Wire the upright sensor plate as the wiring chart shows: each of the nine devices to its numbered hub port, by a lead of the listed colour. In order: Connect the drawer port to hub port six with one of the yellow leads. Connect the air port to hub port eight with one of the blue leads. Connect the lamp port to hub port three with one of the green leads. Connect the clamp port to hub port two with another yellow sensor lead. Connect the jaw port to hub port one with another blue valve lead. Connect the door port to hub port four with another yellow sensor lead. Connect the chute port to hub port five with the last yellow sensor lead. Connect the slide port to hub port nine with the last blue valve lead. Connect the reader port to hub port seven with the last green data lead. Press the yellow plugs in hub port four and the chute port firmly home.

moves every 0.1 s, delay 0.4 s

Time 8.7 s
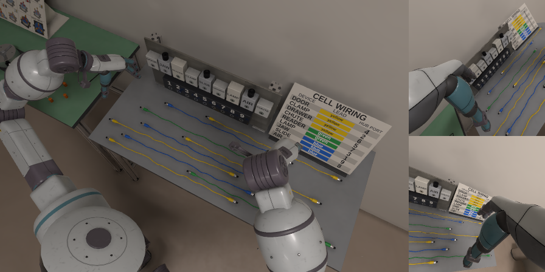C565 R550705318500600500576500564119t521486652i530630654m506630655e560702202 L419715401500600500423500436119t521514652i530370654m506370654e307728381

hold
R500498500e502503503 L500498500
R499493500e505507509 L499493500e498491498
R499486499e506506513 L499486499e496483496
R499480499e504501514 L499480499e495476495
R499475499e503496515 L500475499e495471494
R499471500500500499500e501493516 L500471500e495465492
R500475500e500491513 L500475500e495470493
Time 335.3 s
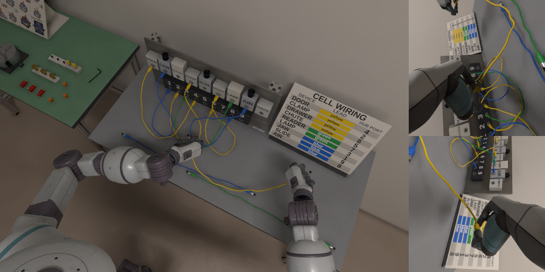C565 R598771333569560539452498588001t524543633i527572635m508556579e574752178 L478775373491559580400498491001t524457633i527427636m509444579e354780343

R459493531499485501500 L507518537499516501500
R459493532500485500500 L511518538499516501500
R460493533500486500500 L515518538499516501500
R464495535499487501500 L517517537499514500500
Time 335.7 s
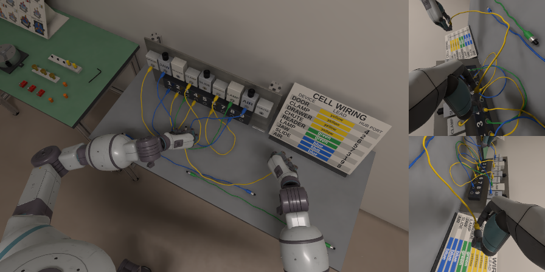C565 R578768348557561555431499572001t524543633i527572635m508556579e575756193 L476782388510560579401495516001t524457633i527427636m509444579e336770345

R470496540499488501500 L518516536499511500500
R478498544499490500500 L517515534499507500500
R489500545500494500500 L516514530500504500500i503514492e521492510
R499502541 L515512526
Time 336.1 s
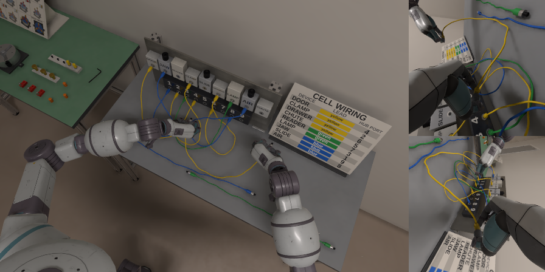C565 R563765361546561564419500559001t524543633i527572635m508556579e574758205 L481789401523561575407493535001t524457633i527427636m509444579e336764349

R505503534 L513509522
R508503526 L510508517
R508503519 L507506513
R506502512 L505504508t502489495i502511494m500500499
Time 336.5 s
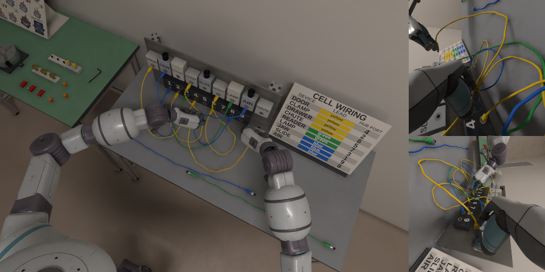C565 R553765381537562569412500547001t524543633i527572635m508556579e569760229 L489796416531562572411492545001t524457633i527427636m509444579e345760354

R503501505i503488493 L502502504t501493497i501507496
R501499501t501508497i502492495
R500499500t501505498i501494496 Li501507497
hold
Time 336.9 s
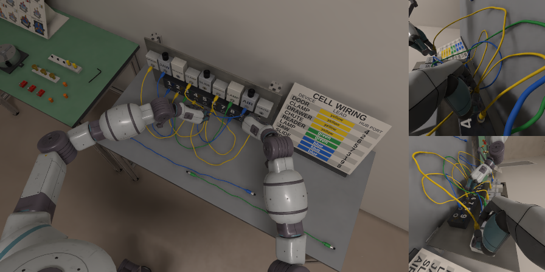C565 R555766392536562569411500547001t524543633i527572635m508556579e566761237 L493799423532562572411493545001t524457633i527427636m509444579e350760355

hold
Ri501494497
hold
R501500501 L501500502
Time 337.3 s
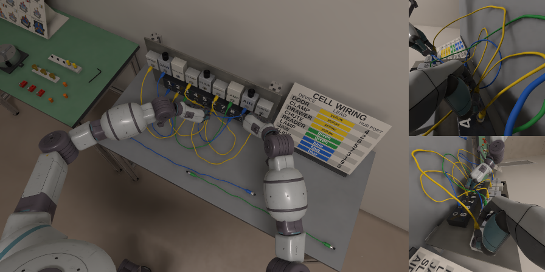C565 R556766392537562569412500547001t524543633i528573635m508556579e566760238 L493799424532562572411493545001t524457633i527427636m509444578e351760355

R502500503 L503500504
R502500504 L504500505
R502500504 L503500505
R502500503 L502500504
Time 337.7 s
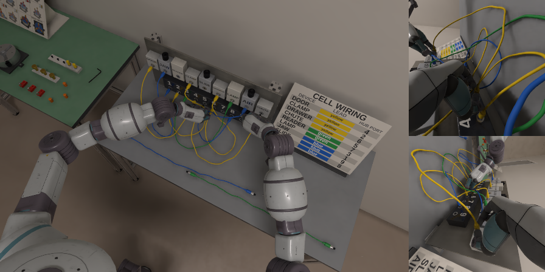C565 R556766392537562569412500547001t524543633i527573635m508556579e566761238 L493799424532562572411493545001t524457633i527427636m509444578e351760355

R502500502 L502500503
R501500502 L502500503t501492497i501508496m500500501
R501501502 L502500504t501490496i501509495
L502501504t501489495i501511494
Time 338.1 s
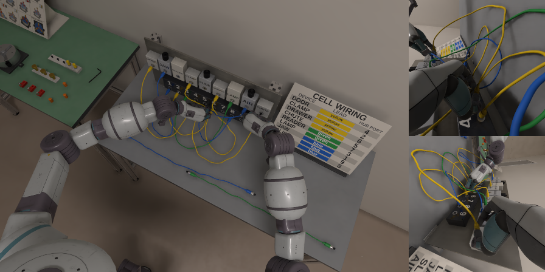C565 R557766394537562569412500547001t524543633i527573635m508556579e565760239 L494799426532562572411493545001t524457633i527427636m509444578e353759356

R501501501t500505498 L502501503t501487494i502512494
Lt502486493i503513493
Lt502485493i503514493
hold
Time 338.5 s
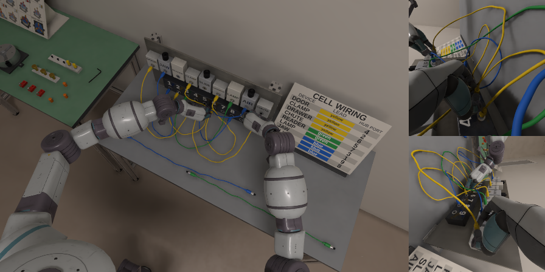C565 R557766395537562569412500547001t524543633i527572635m508556579e565760240 L495799426532562572411493546001t524457633i527427636m509444579e353759356

hold
hold
hold
R501501502
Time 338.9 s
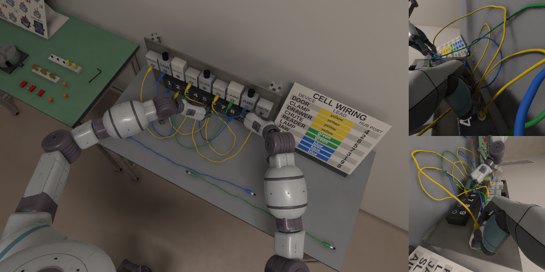C565 R557766395537562569412500547001t524543633i527572635m508556579e565760240 L495799427532562572411493546000t524456633i528428636m509444579e354759356

hold
Rt500506498
Rt500507497i501492496
Rt501509496i502491495
Rt501511495i502489494
Rt501512495i502488494 L500501500
Rt501513494i502487493 L499500498500500500500
L499500497
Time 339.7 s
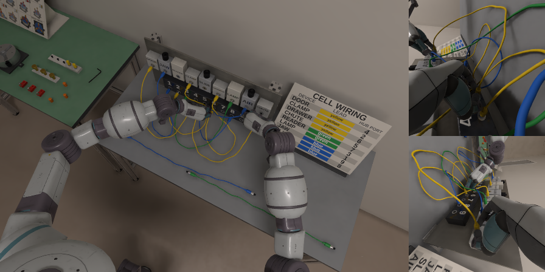C565 R557766395537562569412500547001t524543633i527572635m508556579e565760240 L495799427532562572411493546000t524457634i528428636m509444579e354759356

L498500497t501490496i501510495m500500499
Lt500493497i500507496
hold
Lt501492496
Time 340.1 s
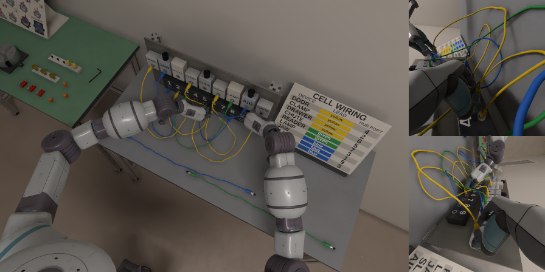C565 R557766395537562569412500547001t524543633i527572635m508556579e565760240 L495799426532562572411493546000t524456634i528428636m509444579e353759356

hold
Rt502514494
R501501502t502515493i503485492
R502502503
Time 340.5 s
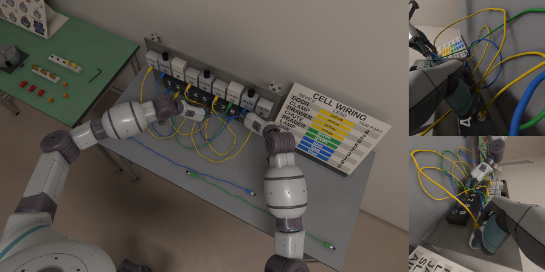C565 R557766395537562569412500547001t524543633i527572635m508556579e565760240 L494799426532562572411493546000t524456634i527428636m509444578e352759355

R502502504t502516493
R502502504
hold
R502502503
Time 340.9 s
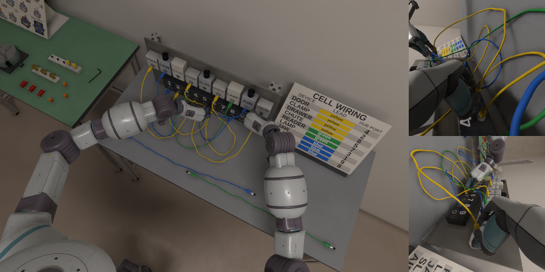C565 R558766395537562569412500547001t524543633i527572635m508556579e565760240 L494799425532562572411493546000t524456634i527428636m509444578e352759355

hold
R502502504
R503503505
R504503506
R504503508
R505502509
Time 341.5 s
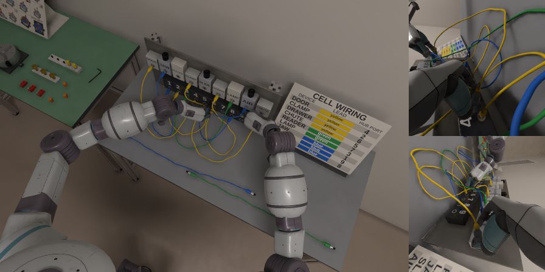C565 R558766395537562569412500547001t524543633i527572635m508556579e565760241 L494799425532562572411493546000t524456634i527428636m509444578e352759355

R505502509
R505503509
R504503507
R504503507
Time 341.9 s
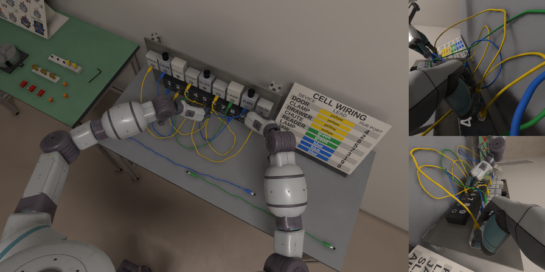C565 R558766396537562569412500547001t524543633i527572635m508556579e565760241 L494799425532562572411493546000t524456634i527428636m509444578e352759355

hold
R504503507
hold
hold
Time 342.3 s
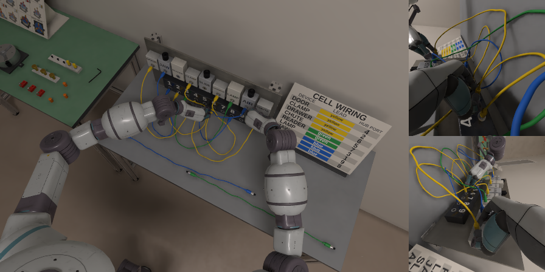C565 R559766397537562569412500547001t525543633i527572635m508556579e564760243 L494798425532562572411493546000t524456634i527428636m509444578e352759355

R502502502
R499502498
R499502498
hold
R499501499
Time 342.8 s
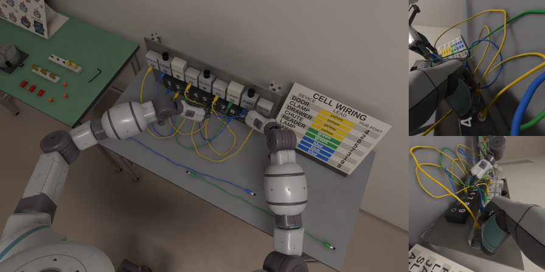C565 R559766397537562569412500547001t525543633i527572635m508556579e564760243 L494799425532562572411493546000t524456634i527428636m509444578e352759355

hold
Rt502512494i502488494
R500501500t501504498i501496498
R500500500t500499500i500501500 L499499499
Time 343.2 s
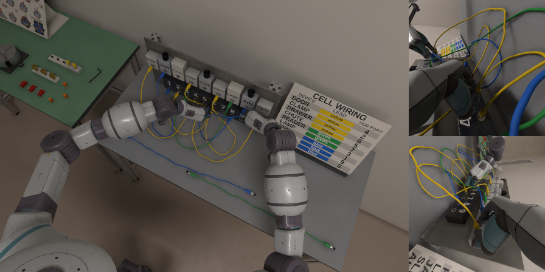C565 R559766397537562569412500547001t524543633i527573635m508556579e565760242 L494799426532562572411493546000t524456634i527428636m509444578e352759356

R498496495 L495496491
R495491488t500499500i500501500 L490492480
R492487480t500499500i500501500 L485488470
R492487474t500497500i499503500m500499502 L483485465
R493489471m500499507e511495475 L483485463t501491496i502509496m500500501
R495492470m500500507 L485487463t501490495i502510495
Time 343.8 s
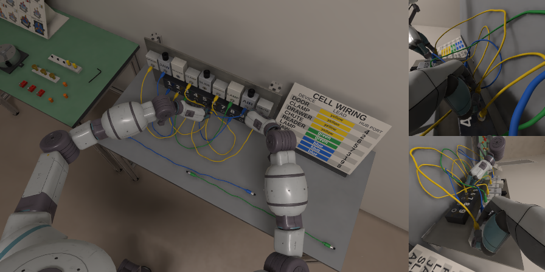C565 R558765396537562569412500547003t524542633i527574636m508556579e565760240 L493798423532562572411493546000t524456634i527428636m509444578e349760355

R496496470m500500507 L487489463t501488494i502511494
R497499469m500500507 L489489461499500500500t502487494i502513493
R500499469500501501500m500499506 L491489460499499499500t502485493i503514492
R503500469 L495489460
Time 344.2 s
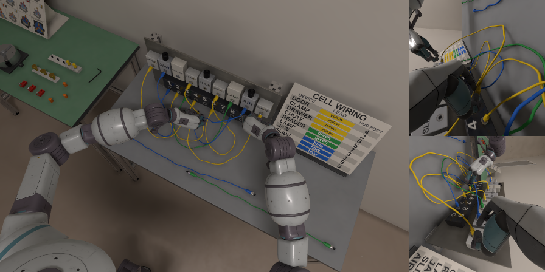C565 R555760386537562569412500547005t524540633i526577636m508555581e568759233 L487793410532561572411493546000t524456634i527428636m509444578e340760352

R508503470500501500500m500500502 L503492460499499499500t502485492
R512505471500501500500 L513493462
R517506473500501501500 L523496466499499499500e522513501
R520507476500501501500 L530496472t501489495i501511494m500500499
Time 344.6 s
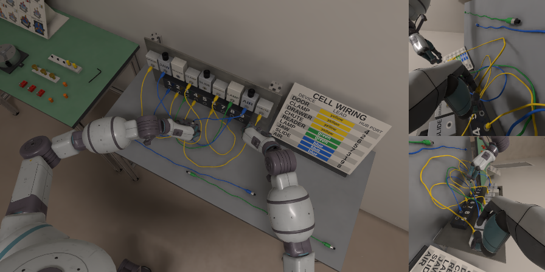C565 R554759373537562569412500548007t524539633i526577636m508555591e572758220 L482788394532562572411494545000t524456634i527428636m509444579e332761349

R522508479500502501500 L535498476500499499500t501493496i501508496
R523508480 L538499480500498499500
R524509481500502501500 L539500482t502492496
R526509483 L539500482499499499500t501492496
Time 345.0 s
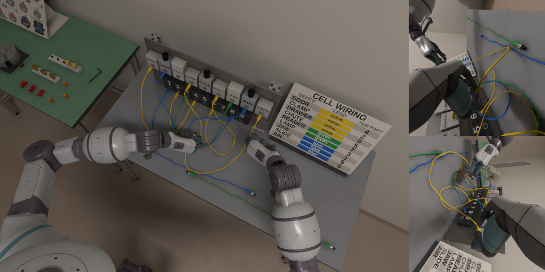C565 R560761359538562569413499549006t524539633i526577636m508554592e575755203 L488785377532562571410496544000t524456634i528428636m509444579e339767348

R527509484501502500500 L539500481499499498500
R527510485501502500500 L538501481
R526509485501502501500e501491481 L538500481500499498500
R527509485 L538499482500498498500
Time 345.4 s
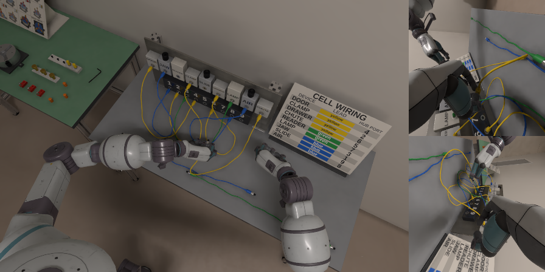C565 R570764351539562568414498552007t524539633i526577636m508555592e576753193 L503784369532562572409497542000t524456634i527428636m509444578e357774348

R527509485500502500500 L539499482
R527510484500502500500 L539500482500499499500t501490496i501510495m500500501
R527509485500502501500 L539500482500499498500t502489495i502511494
R527509485500502501500 L538501482500499498500t502488494i502512493
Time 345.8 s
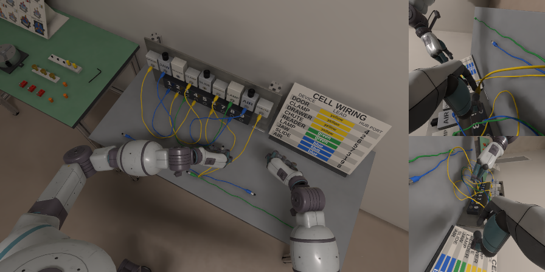C565 R579768346541561568416497553006t524539633i526577636m508555592e576751187 L517784362532562572409499541000t524456634i527428636m509444578e370778346

R527509485 L539504485500499498500t502486493i502513492
R526509485501502500500 L539506489500499499500t502485492i502515491e537502489
R526510485 L539511493499499499500e535501489
R527509485500502500500 L539514498499499498500e532501488
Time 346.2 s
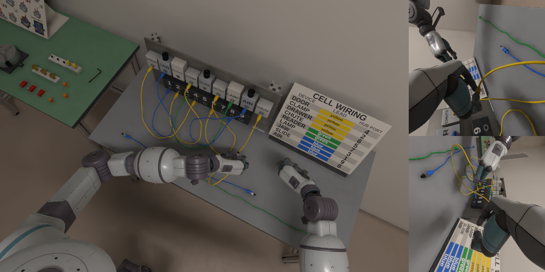C565 R592772338542562567417496556006t524539633i526577636m508555592e576748179 L536784354531562572408502539000t524456634i527428636m509444579e391782341

R527509485500502501500 L537519504500499498500
R526509485 L533522510500499498500
R526510484500502500500e499498492 L530525515
R527509485501502500500e499498493 L527526518500500498500
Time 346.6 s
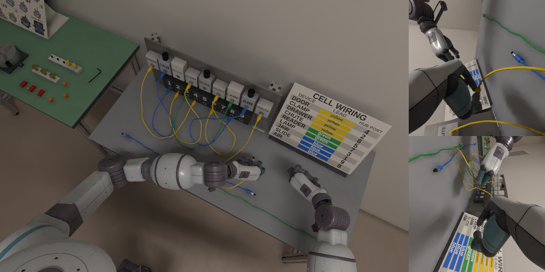C565 R602775333543561566418495557006t524539633i526577636m508555592e576748175 L551787350531562572407503537000t524456634i527428636m509444579e403783337

R526508486 L525528518500499498500
R524508487500501500500 L522530516
R521507488500502500500 L516531512
R517505490 L508530508
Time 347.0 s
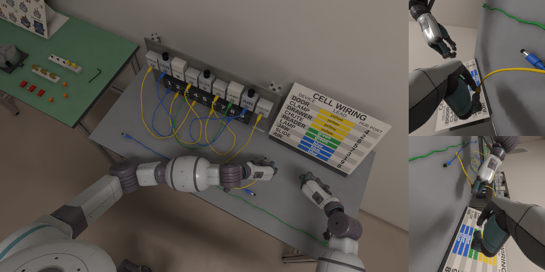C565 R613779326544562565420494559007t524539633i526577636m508555592e575748172 L565796353531562572407505535000t524456634i527428636m509444579e415783332

R512505492 L503525503
R509503495 L500519501
R506501497500501500500 L499510500500500499500t501489494i502511494m500500499
Lt501493496i502507496
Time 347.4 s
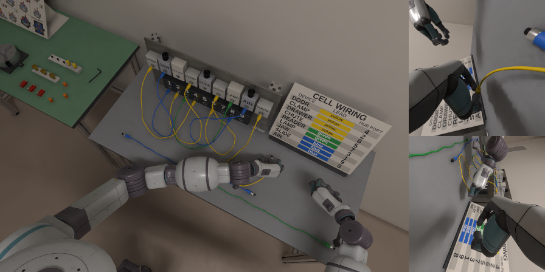C565 R625783320545561565421493561007t524539633i526577636m508555592e574749170 L575810360530562572406506534000t524456634i527428636m509444579e422784327

hold
hold
hold
hold
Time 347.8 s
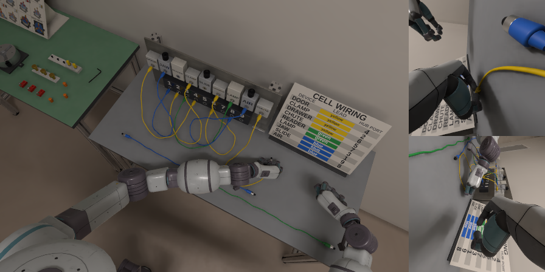C565 R628784318545561565421493561007t524539633i526577636m508555592e574749170 L576816360531562572406507534000t524456634i527428636m509444579e422786325

hold
hold
hold
Lt500496498i500504498
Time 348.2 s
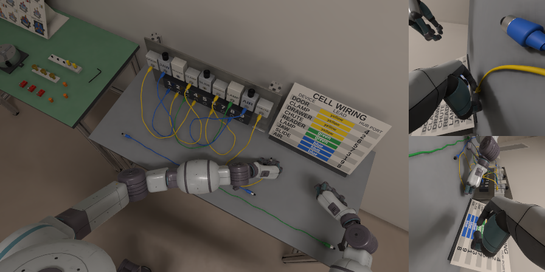C565 R628784318545561565422493562007t524539633i526577636m508555592e574749170 L575816360531562572406507534000t524456634i528428636m509444578e422786325

R500500501 L500498500t500501500i500501500
R496501504500499500500 L498490497i500499500
R490503508 L495479494
R485504511500498500500 L490468490t500502500i500497500m500500502
R483504513500497500500e500504507 L485462487500499500500t500505500i499495500m500501507
R480505516500496500500e500505509 L481459485500498500500t501506499i499493499
R478507518500496500500 L477458484500497500500i499495499m500500507e489497510
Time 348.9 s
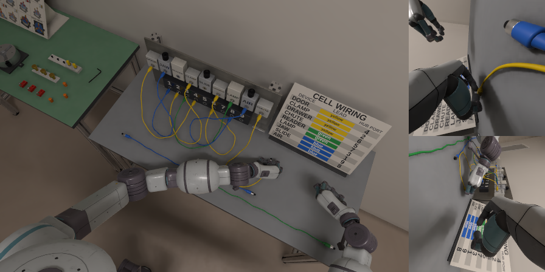C565 R626785320545561565421493561007t524539633i526577636m508555592e574750171 L574812359531562572406507534001t523457634i527427636m509444578e421786326

R476507519500496500500 L474459483500496501500m500500507
R475507520500496500500 L471461484500495501500m500500506
R475506520500495500500 L468464485500495500500m500501505
R474508520500495500500 L465466487500495500500
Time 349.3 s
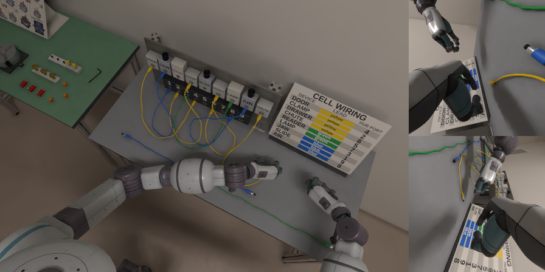C565 R618787326542561567418493557007t524539633i526577636m508555592e574753175 L567795353530561573406508532009t524463633i527421635m509445585e416785330

R475507520500495500500 L461468492500495501500
R475507520500495500500e498509516 L458471496500495501500
R475507520500495500500e498508517 L455477503500495501500
R475508520500495500500e498509517 L453482508500495500500
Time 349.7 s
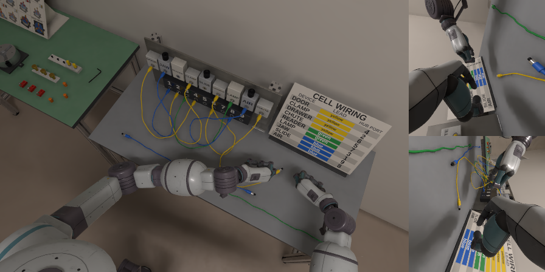C565 R607790335537561570414493551007t524539633i526577636m508555592e573758181 L553780347526561575404508527010t524463633i526420635m509446592e410785332

R475509520500495500500 L452488514500494500500
R475511519500495500500 L452492518500494501500e464500511
R476510518500495500500 L453495520500495501500e461497510
R477512517500496501500 L453496521500495501500e459498508
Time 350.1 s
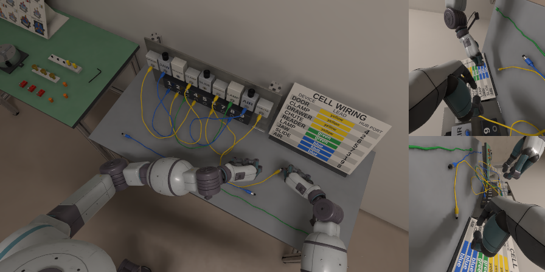C565 R598792342533561572411493546006t524539633i526577636m508555592e572761186 L537770347522561576403507522010t524463633i526420635m509446592e403785335

R478512516500497501500 L453497522499495501500e459498506
R480513514500497500500 L453496522499495500500e459498506
R484512511 L456496520500496500500e459497505
R486513509500498500500 L460497518500496501500e462496503
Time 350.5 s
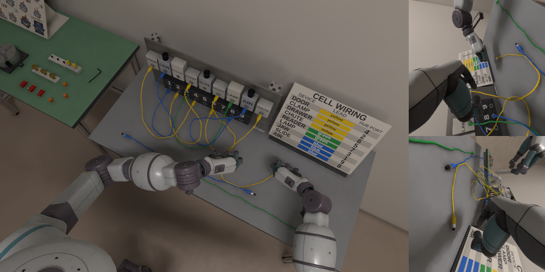C565 R586797351527561574408493539006t524539633i526577636m508555592e570767195 L514767355516561578401507514010t524463633i526420635m509446592e383785340

R488510507500499500500 L466496515500497501500e468494502
R490511506 L471498513500497500500e472495501
R493510504 L478499510
R495507503 L485499507
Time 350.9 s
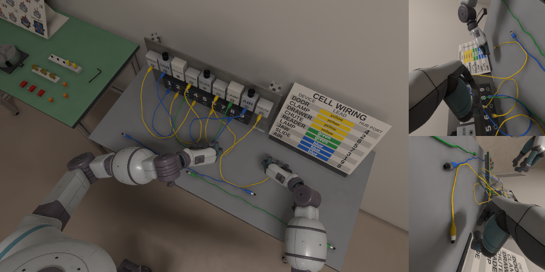C565 R579803356524561575407493536006t524539633i526577636m508555592e568771199 L495765363511562578401507509010t524463633i526420635m509446592e366784342

L492499504500499501500
L497500502
R500500500
hold
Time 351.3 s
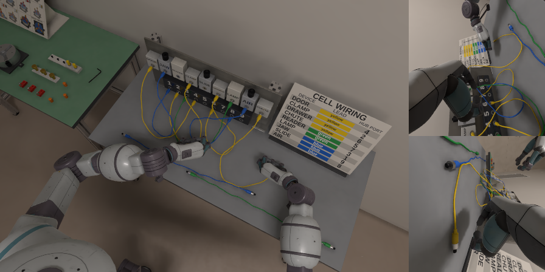C565 R575807358524561575407493535006t524539633i526577636m508555592e566773201 L486764367510562578401508507010t524463633i526420635m509446592e356782342

R500500500500501500500
R502500498500508500500
R503500496500515500500
R503500494500518500500
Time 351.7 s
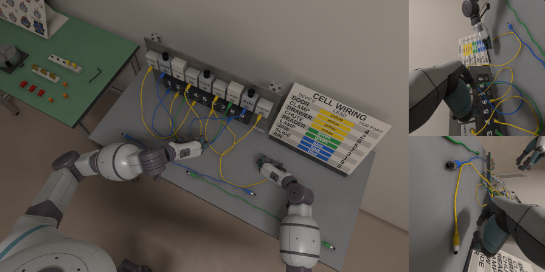C565 R575807358524561575407493535006t524539633i526577636m508555592e566773201 L485764368509562578400507506010t524463633i526420635m509446592e356782342

R503500494500519500500
R502500495500519500500
R502500496500518500500
R502500496500518500500
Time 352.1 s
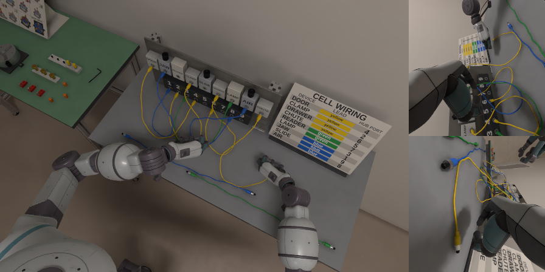C565 R576807357534562571413493548006t524539633i526577636m508555592e567772198 L485764368508562578400507506010t524463633i526420635m509446592e356782342

R503500495501519499500
R505499493501518499500
R507500491500516499500
R510500489500510499500
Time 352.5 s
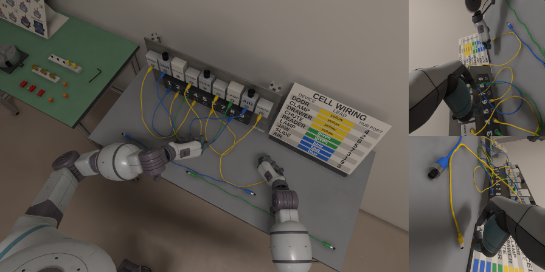C565 R578807354553562557431493572006t524539633i526577636m508555592e566774193 L485764368508562578400507506010t524463633i526420635m509446592e356782342

R510501488
R508500491
R503501496500501500500
hold
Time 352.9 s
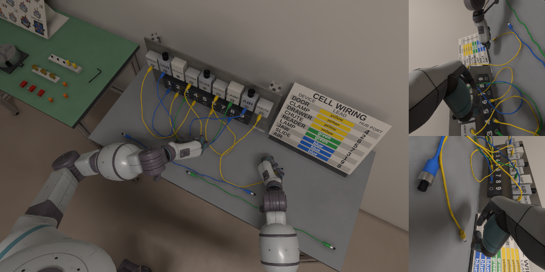C565 R581807351564562546447493584006t524539633i526577636m508555592e558784192 L485764368509562578400507506010t524463633i526420635m509446592e356782342

hold
R502509502
R504517503
R505520504
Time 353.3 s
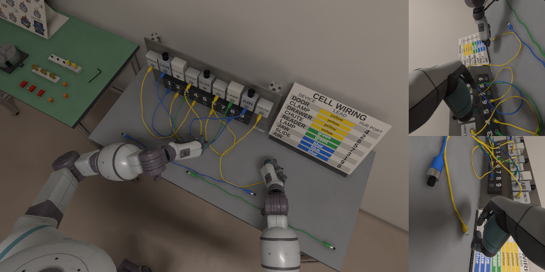C565 R584807348565561545448493585006t524539633i526577636m508555592e558783190 L485764368508562578400507506010t524463633i526420635m509446592e356782342

R504515504
R502512502
R500509500
R500508500
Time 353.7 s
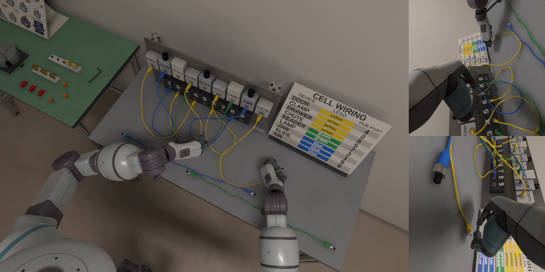C565 R585812349565561545448493585006t524539633i526577636m508555592e557785191 L485764368508562578400507506010t524463633i526420635m509446592e356782342

R500507500
R500505500
Rt501500500
Ri500500499
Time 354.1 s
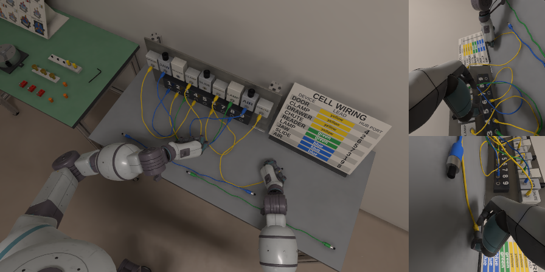C565 R585817350565561545448493585006t524539633i526577636m508555592e556786192 L485764368508562578400507506010t524463633i526420635m509446592e356782342

Rt502500500
Rt501501500i500498499
Rt501504500i500495500
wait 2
Rt501499501i501495500
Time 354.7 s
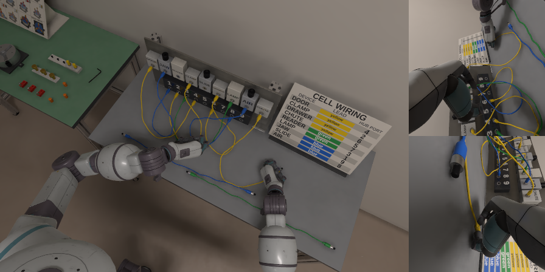C565 R585817350565561545448493585006t523539633i526578635m508555592e556787192 L485764368508562578400507506010t524463633i526420635m509446592e356782342

R501504499t501502499i501495498m500500499
Rt502508496i502491495m500499496
Rt502513494i502488493
R501503499m500500496
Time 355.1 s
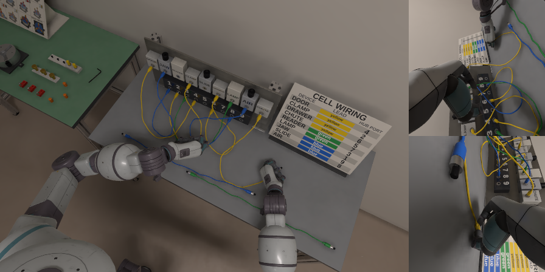C565 R585817350565561545448492585002t524543633i526575636m508555592e556787192 L485764368508562578400507506010t524463633i526420635m509446592e356782342

R499498499i503487494m500500496
R498492498m500500496
R496485497t501510495i502489494m500500496
R495481497t501506497i500493496m500500496
